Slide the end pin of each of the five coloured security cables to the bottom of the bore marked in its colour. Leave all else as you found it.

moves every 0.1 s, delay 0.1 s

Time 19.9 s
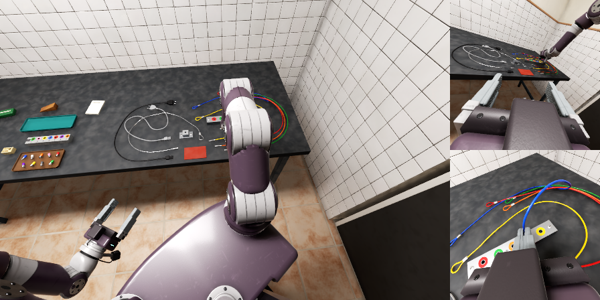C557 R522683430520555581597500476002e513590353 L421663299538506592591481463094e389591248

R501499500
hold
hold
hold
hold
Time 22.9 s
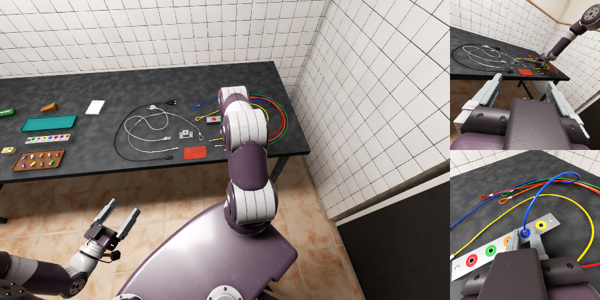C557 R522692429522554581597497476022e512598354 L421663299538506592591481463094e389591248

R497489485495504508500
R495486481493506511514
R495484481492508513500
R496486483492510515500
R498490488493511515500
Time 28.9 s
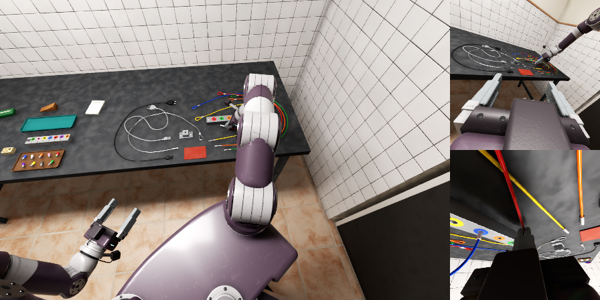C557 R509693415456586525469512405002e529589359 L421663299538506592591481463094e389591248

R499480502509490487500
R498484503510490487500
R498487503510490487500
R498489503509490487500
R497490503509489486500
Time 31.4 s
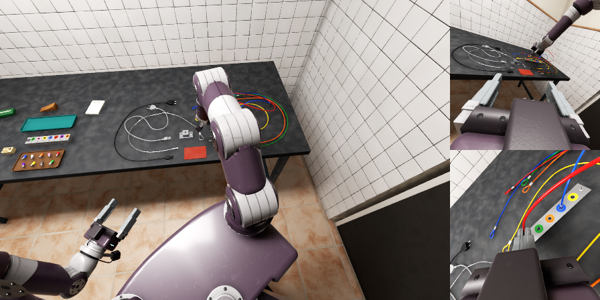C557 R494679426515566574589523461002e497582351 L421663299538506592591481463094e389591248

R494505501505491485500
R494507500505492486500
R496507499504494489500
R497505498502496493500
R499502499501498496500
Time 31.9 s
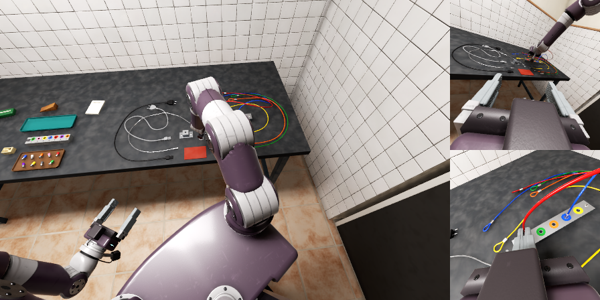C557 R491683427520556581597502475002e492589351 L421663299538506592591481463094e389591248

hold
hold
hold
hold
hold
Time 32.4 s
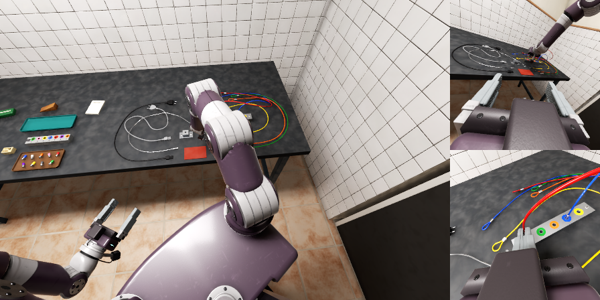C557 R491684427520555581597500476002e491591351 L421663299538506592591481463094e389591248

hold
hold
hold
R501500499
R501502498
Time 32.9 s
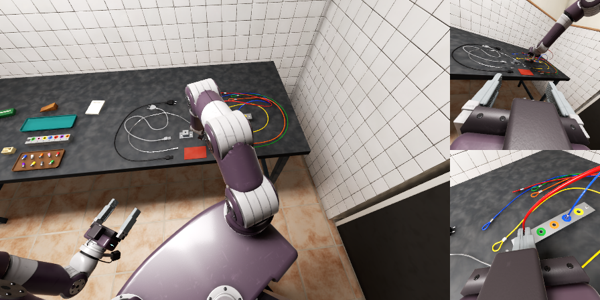C557 R491684427520555581597500476002e491591351 L421663299538506592591481463094e389591248

R501504498
R501505499
R501505499
R501506499500500499500
R500508499
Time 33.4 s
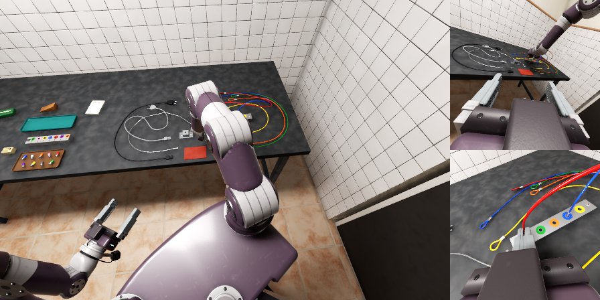C557 R491687427520555581597499476002e491594352 L421663299538506592591481463094e389591248

R500510499500500499500
R500509498
R500506499
R500503498
hold
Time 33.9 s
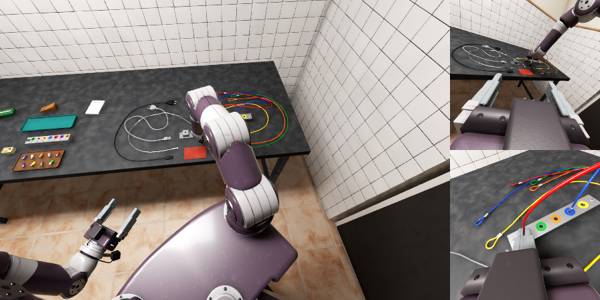C557 R491691427521554581597499476002e490598352 L421663299538506592591481463094e389591248

R501500499
hold
R501500499500500500520
hold
R500499499
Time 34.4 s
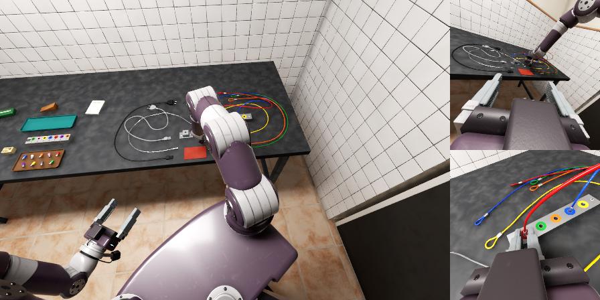C557 R491692427521554581597498476022e490598353 L421663299538506592591481463094e389591248

hold
hold
hold
hold
hold
R500497496498500501500
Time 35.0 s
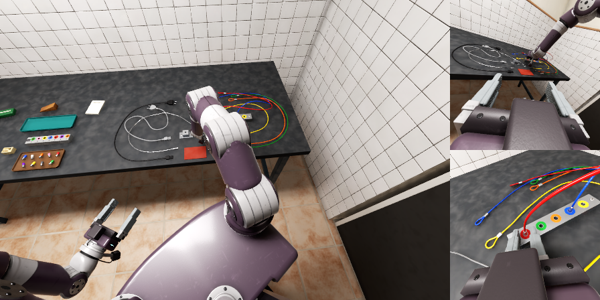C557 R491691427521554581597498476022e490598352 L421663299538506592591481463094e389591248

R498494491497501503500
R496489485494502507500
R495486481492503510514
R496484480491505512500
R498486481491507514500
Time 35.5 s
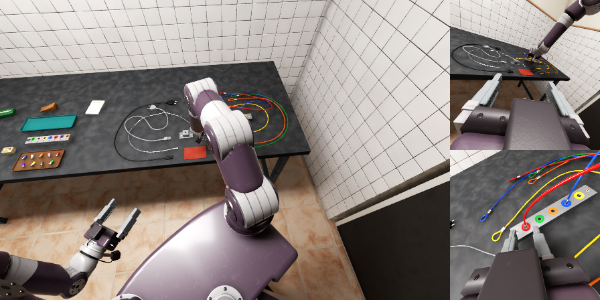C557 R489686419516566574595509472036e491586349 L421663299539506592591481463094e389591248

R501490485491508514500
R504495488491509514500
R506498490491510514500
R507499491491510514500
R507499491491510513500
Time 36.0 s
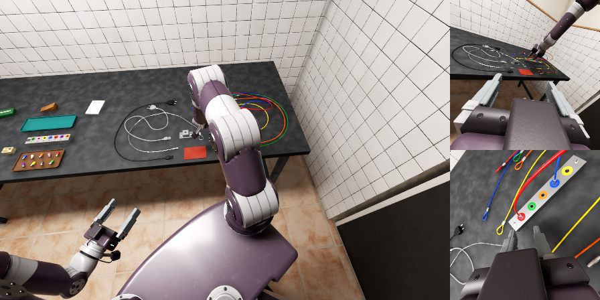C557 R490683413509578562586525456036e495578348 L421663299539506592591481463094e389591248

R507498491492511513500
R506498491492511513500
R506498492492511513500
R506499492492511513500
R506499492492511513500
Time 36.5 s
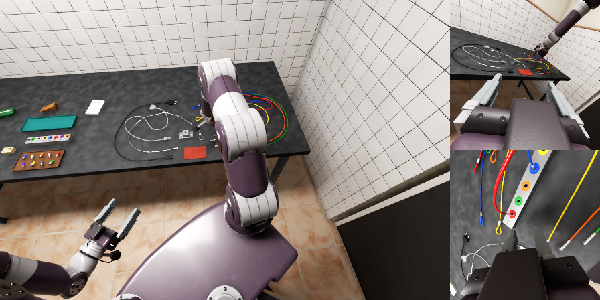C557 R493683409500588548568535436036e502573348 L421663299539506592591481463094e389591248

R506499491492511512500
R506500491491511512500
R505501492491511513500
R505501493492511513500
R505501492492511512500
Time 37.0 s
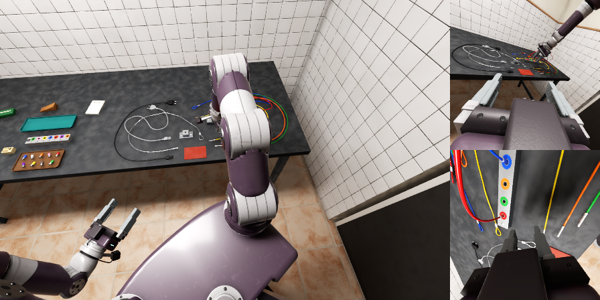C557 R496683405486593535542537417036e510571350 L421663299538506592591481463094e389591248

R504501492491511512500
R504501492491511512500
R504501492491511512500
R504500493491511512500
R504500493491511512500
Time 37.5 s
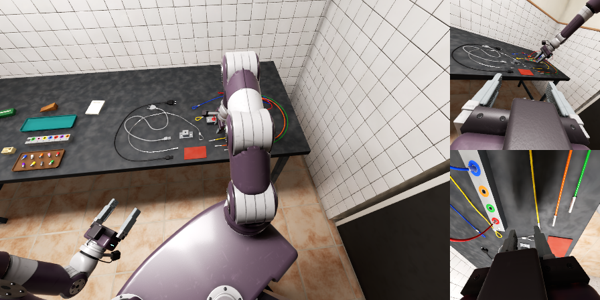C557 R498684401472593523516528405036e516571353 L421663299538506592591481463094e389591248

R504500493491511512500
R503500493491511512500
R503502493491510511500
R503505494491510511500
R502508495491510512500
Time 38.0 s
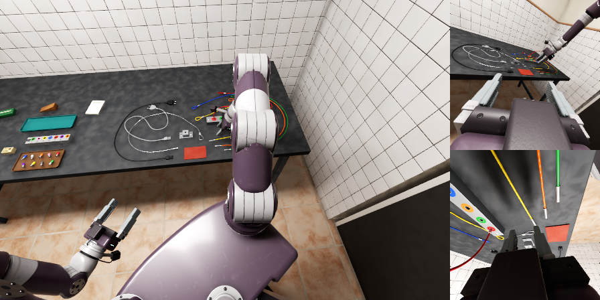C557 R499686398456589515492513401036e523575355 L421663299538506592591481463094e389591248

R502511495491509511500
R502510496493506508500
R500507497496504505500
R500503498
hold
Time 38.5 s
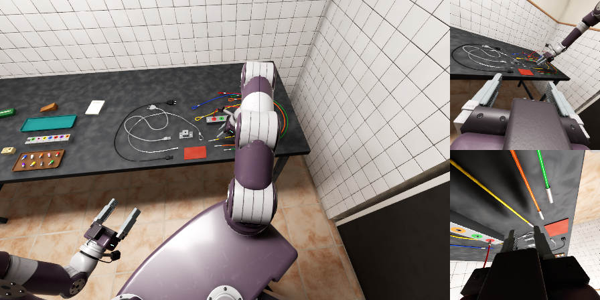C557 R500690397446584511481500402036e528582358 L421663299538506592591481463094e389591248

R500499498500500500500
R500499499
hold
hold
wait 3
R496505499500500500486
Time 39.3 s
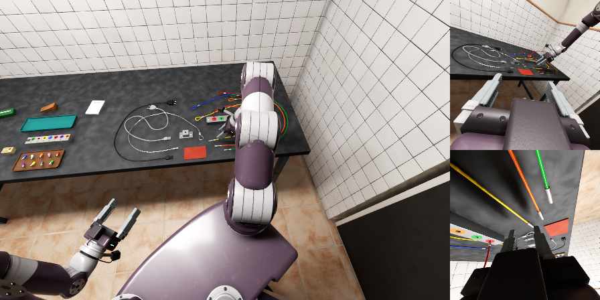C557 R500690397446584511481500402036e528582358 L421663299538506592591481463094e389591248

R491511500
R487517500
R487519501
R490516500
R496509500
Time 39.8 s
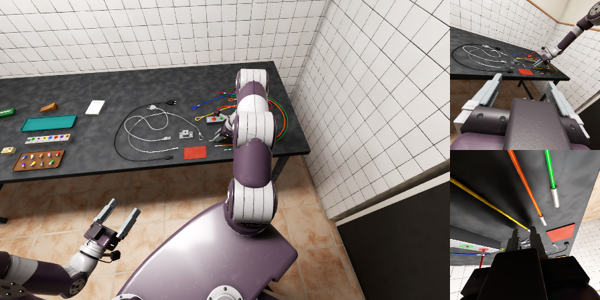C557 R494698397446584510481500402022e525588360 L421663299538506592591481463094e389591248

R499503500
hold
R500500499500500500478
hold
hold
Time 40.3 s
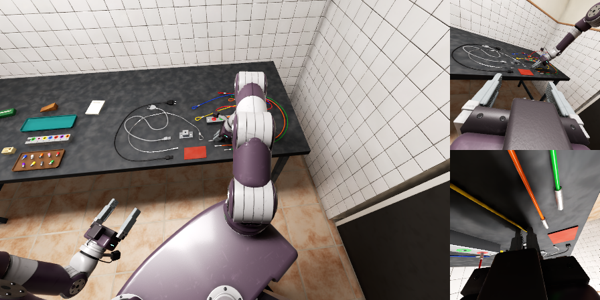C557 R494700398446584510481500402002e524590361 L421663299538506592591481463094e389591248

hold
hold
hold
R500497498501498498500
R500494499503496496500
R500488501506493493500
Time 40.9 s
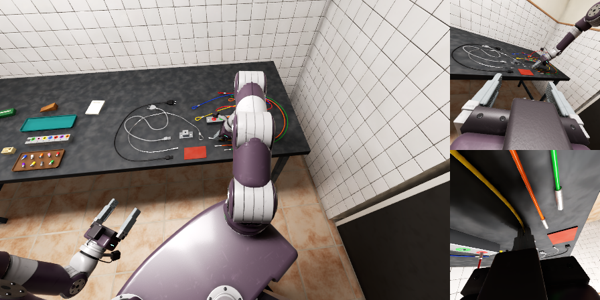C557 R494699398448585511484502401002e523589360 L421663299538506592591481463094e389591248

R500483502507491491500
R502481503508489489500
R503481505509488488500
R505483506510488488500
R507483507510489488500
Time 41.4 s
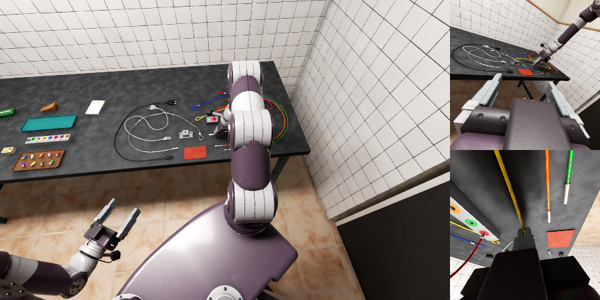C557 R495690400463592516505519402002e518578357 L421663299538506592591481463094e389591248

R508484507510489488500
R508484508510489487500
R510486509510489487500
R512487510510490487500
R515490512511490487500
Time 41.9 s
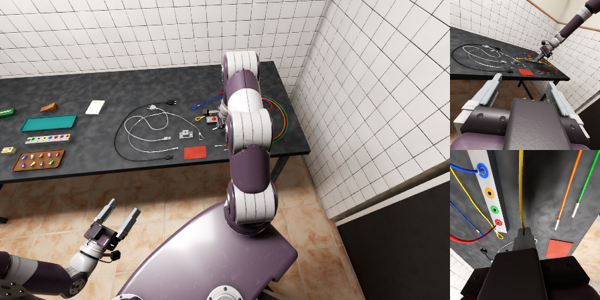C557 R500683405480594528530533410002e515571353 L421663299538506592591481463094e389591248

R518491514511490486500
R520493514510491486500
R519493514510491486500
R519494514510491486500
R520494514510491486500
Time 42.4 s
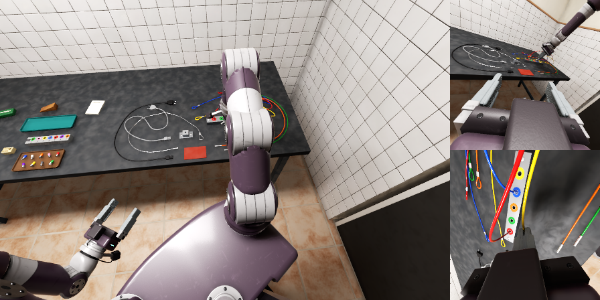C557 R510679413497590543554538425002e515569352 L421663299538506592591481463094e389591248

R520494514510491486500
R519494513509491486500
R518497512509491485500
R518499512509491485500
R517501512508490485500
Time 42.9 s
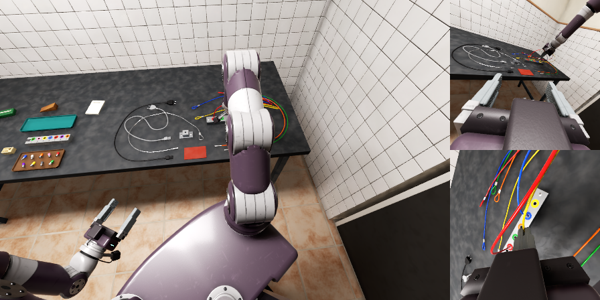C557 R518677421510582557573533440002e515570353 L421663299538506592591481463094e389591248

R517502512508490485500
R517503511508491486500
R517504511509491486500
R517504511509490485500
R516505510508490485500
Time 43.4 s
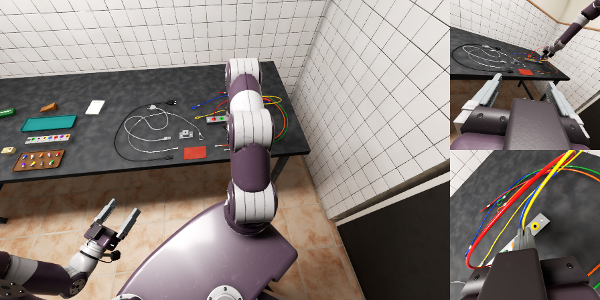C557 R528679428519567572591516461002e518579356 L421663299538506592591481463094e389591248

R512507507507490486500
R508509505507491487500
R504508502505493491500
R502506499503495494500
R501502499e501507497 Le499500500
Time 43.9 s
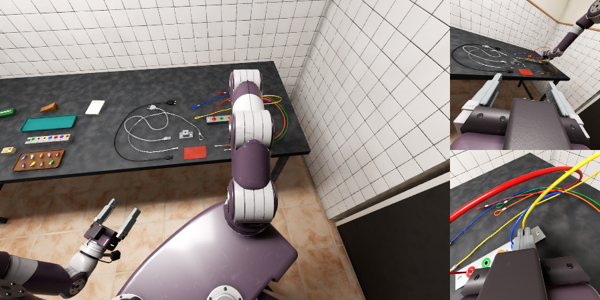C557 R532683431520555581597501476002e520588358 L421663299538506592591481463094e389591248

hold
hold
hold
R500499499
hold
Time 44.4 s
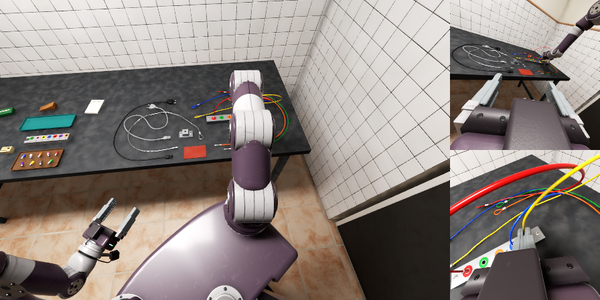C557 R532682431520555581597500476002e520587358 L421661299538506592591481463094e389590248

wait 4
R501500499
R502502498
R502503498
R502504499
R501505499500500499500
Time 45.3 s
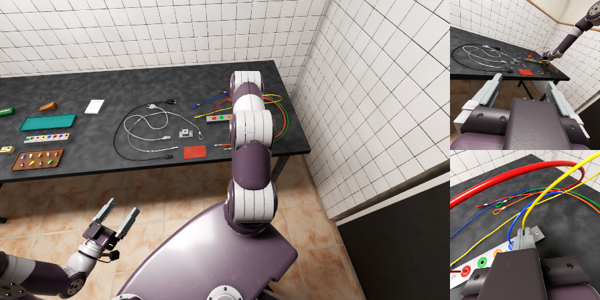C557 R533683431520555581597500476002e521589358 L421661299538506592591481463094e389590248

R500506498
R499508498500500498500
R499510499500500498500
R500509499
R500507499
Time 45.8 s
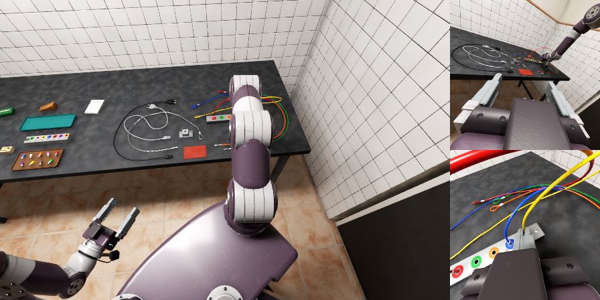C557 R532687431521554581597498476002e520592359 L421661299538506592591481463094e389590248

hold
R500500499
hold
hold
R501500498499500500520
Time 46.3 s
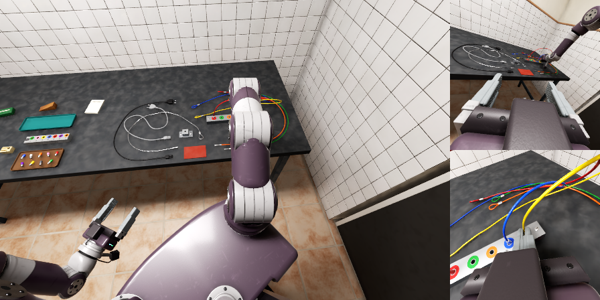C557 R532689431521554581597498476002e520594360 L421661299538506592591481463094e389590248

hold
hold
R500498500
hold
hold
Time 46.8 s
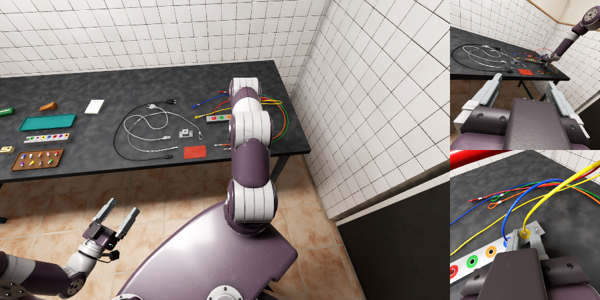C557 R533690431521555581597498476022e520594359 L421661299538506592591481463094e389590248

R500499499
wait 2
R499497495499501501500
R498494490497502502500
R497488485495504505500
R496485480492507509514
R494483478491509511500
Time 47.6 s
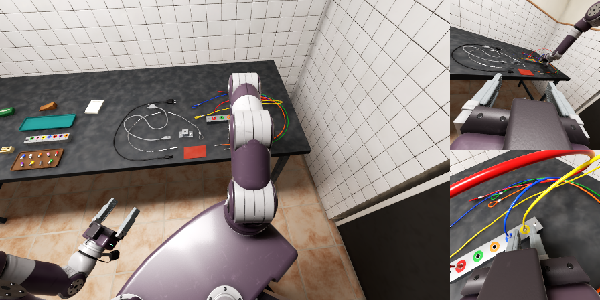C557 R531686425522562575595503470034e519586357 L421661299538506592591481463094e389590248

R493485479491510512500
R493490481491510512500
R493495482491510513500
R492498483492511513500
R492499484492511513500
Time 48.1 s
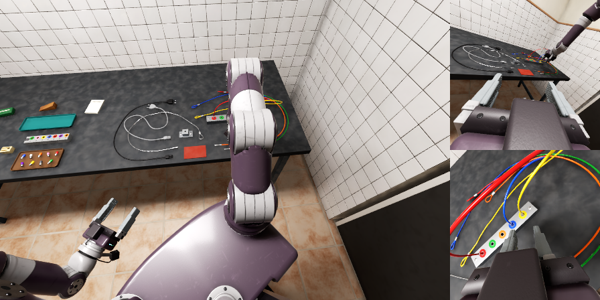C557 R527682415518577561586518452036e518574353 L421661299538506592591481463094e389590248

R492498484492511513500
R492498484492511513500
R492499485492511513500
R492499485492511513500
R492498485492511513500
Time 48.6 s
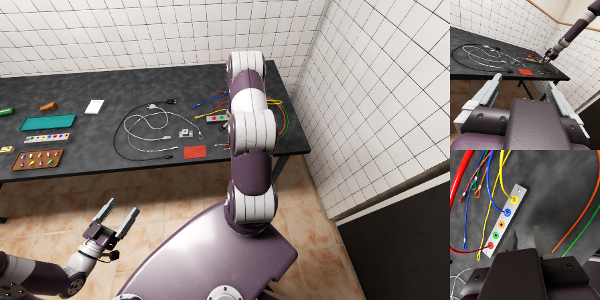C557 R523682408510588546569528433036e518569350 L421661299538506592591481463094e389590248

R492499485492512513500
R492500486493512513500
R492501486493511513500
R493500487493511513500
R493500487493511513500
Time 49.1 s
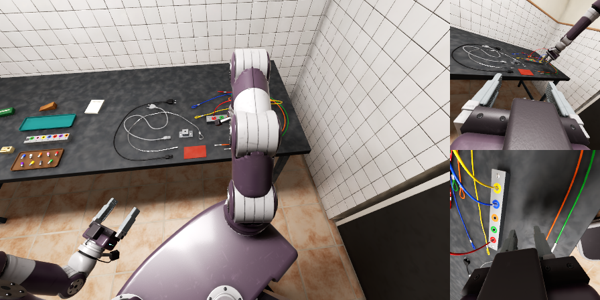C557 R519682401498594534548531418036e520567349 L421661299538506592591481463094e389590248

R493501488492511513500
R493501488492511513500
R493501488493511513500
R492500489493512513500
R493500488493512513500
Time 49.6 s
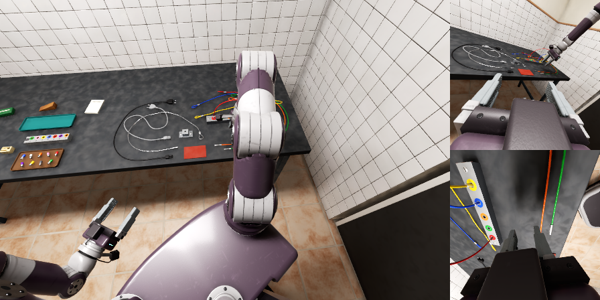C557 R514682395480595523519527406036e524568347 L421661299538506592591481463094e389590248

R493501488492511513500
R493500489492511513500
R493501489492511513500
R493502490493511513500
R494505491493511513500
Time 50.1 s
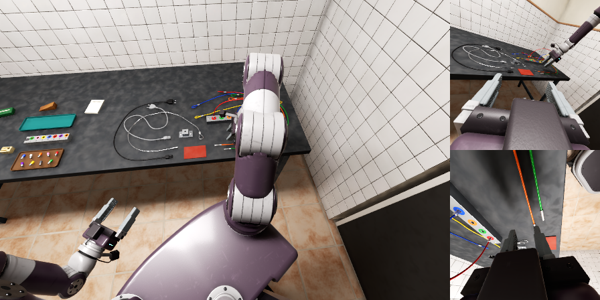C557 R511683390463592516496516401036e528570348 L421661299538506592591481463094e389590248

R495509492493511512500
R495511494493510511500
R496509495494507509500
R498506497496504506500
R500502498499502503500
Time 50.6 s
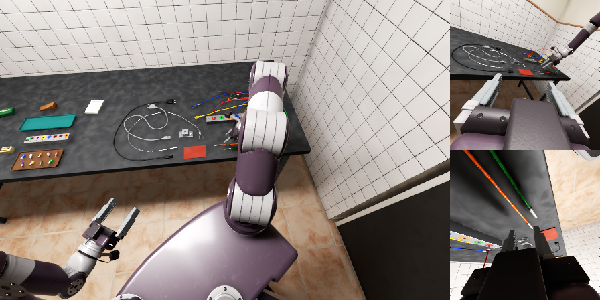C557 R508688387448585512478501402036e532577351 L421661299538506592591481463094e389590248

hold
hold
hold
hold
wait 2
R495505499500500500486
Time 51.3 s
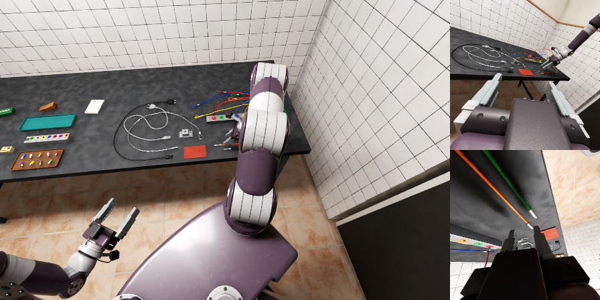C557 R508689387447584513477500403036e533578351 L421661299538506592591481463094e389590248

R490512500
R487518501
R487520501500501500500
R491515501
R496508500
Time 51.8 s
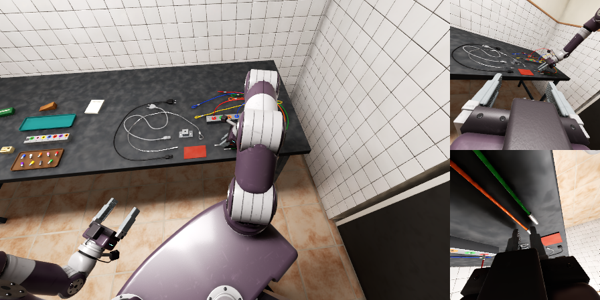C557 R503697388447584513477500403022e530584354 L421661299538506592591481463094e389590248

R499503499
hold
hold
R500501499500500500478
hold
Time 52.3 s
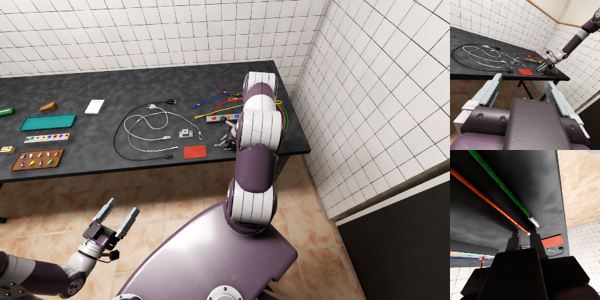C557 R502698389447584513476501403008e529586355 L421661300538506592591481463094e389590249

hold
hold
hold
hold
R499498498500498499500
R499494499502496496500
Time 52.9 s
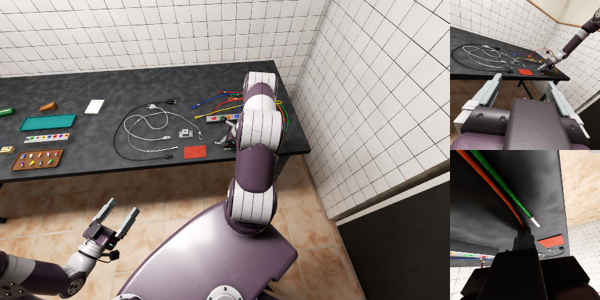C557 R502698388447584513477501403002e529586355 L421661299538506592591481463094e389590249

R500487501505493493500
R501482502506490490500
R501481503508488489500
R501482505509487488500
R501482508509488488500
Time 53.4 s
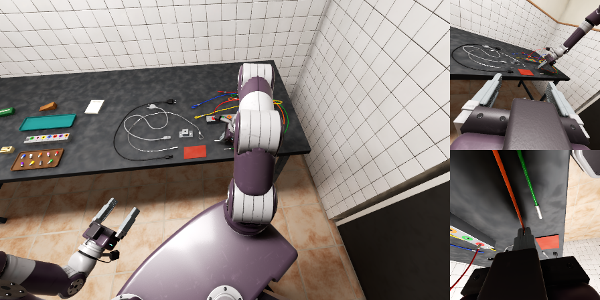C557 R502690390461591516497515401002e524576351 L421661299538506592591481463094e389590248

R502483509509488488500
R503483510510488488500
R503484510510488487500
R503486511510489487500
R504488514510489487500
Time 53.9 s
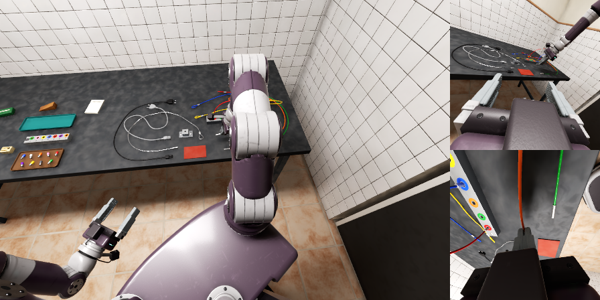C557 R503682396478594525523530407002e518569347 L421661299538506592591481463094e389590248

R505491516510489487500
R506493517510489487500
R506493518510490487500
R505493518510490487500
R505493517510490487500
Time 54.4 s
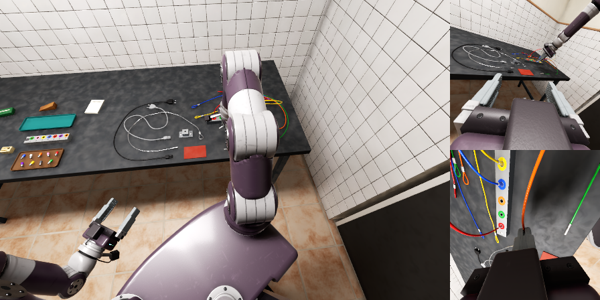C557 R506679404492592538546537419002e515567346 L421661299538506592591481463094e389590248

R505493517510490486500
R506494517510490486500
R505495517510490486500
R505497517509490486500
R504499515509490486500
